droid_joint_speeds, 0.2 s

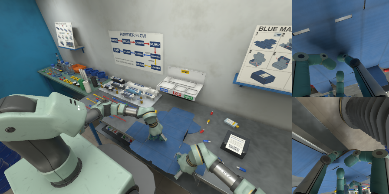R joints 58 51 -80 122 -133 85 113, 379 -163 19, 0 30 -95, -36 89 28, 10, tips 0 -1 147, 17 9 108, -17 10 108. L joints 66 25 -84 98 -139 86 63, 493 28 16, 12 -25 -96, 96 27 5, 10, tips 0 -1 145, 16 -10 108, -16 -10 108. Torso joints 394. Base. Camera 22 -253 784, 63 50 -59, 57 -82 -8

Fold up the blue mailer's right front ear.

[0.00, 0.01, 0.01, 0.01, 0.01, -0.01, -0.01, 0.93, 0.000, 0.000, 0.000, 0.000, 0.000, 0.000, 0.000, 0.000, 0.000, 0.00, 0.00, 0.00, 0.00, 0.00, 0.00, 0.00, 0.80, 0.000, 0.000, 0.000, 0.000, 0.000, 0.000, 0.000, 0.000, 0.000, 0.000, 0.000, 0.000, 0.00]
